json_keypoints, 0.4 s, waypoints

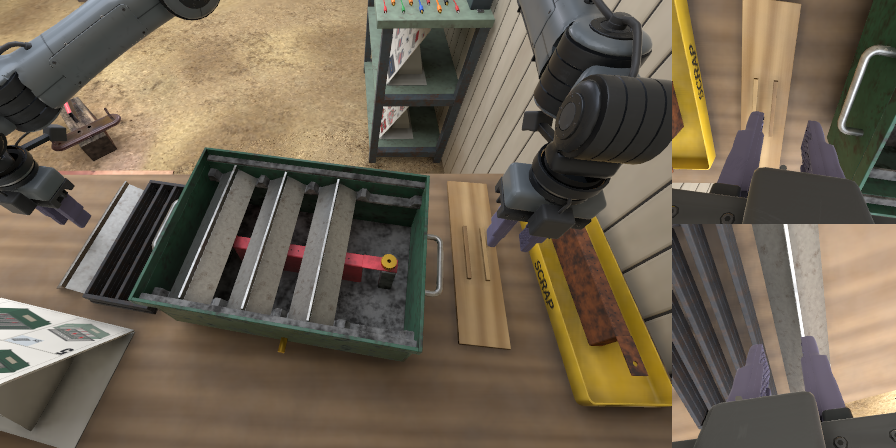R 271 -500 115, 0 0 -100, -8 -100 0, 30. L 309 241 223, 1 0 -100, -9 -100 0, 34. Base. Camera 558 24 640, -51 -6 -86, -9 100 -1
{"right": {"points": [271.0, -500.8, 235.4, 272.7, -475.5, 115.5, 268.6, -525.0, 115.3]}, "left": {"points": [308.8, 240.6, 343.0, 307.1, 213.7, 223.0, 311.9, 267.6, 223.1]}, "base": [0.0, 0.0, 0.000]}

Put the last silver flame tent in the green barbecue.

{"right": {"points": [269.7, -518.1, 216.4, 271.9, -493.4, 96.4, 267.7, -542.9, 96.4]}, "left": {"points": [308.8, 240.6, 343.0, 307.1, 213.8, 222.9, 311.9, 267.6, 223.0]}}
